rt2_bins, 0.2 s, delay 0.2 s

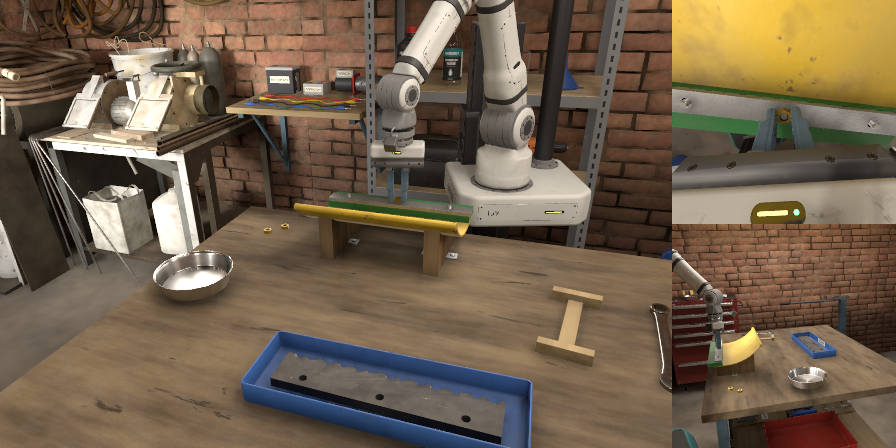R 365 -301 99, 0 0 -100, -11 -99 0, 16. Base. Camera 1416 -352 529, -90 -7 -43, -6 100 -4

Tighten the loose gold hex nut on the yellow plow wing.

0 128 128 128 128 128 124 183 128 128 128
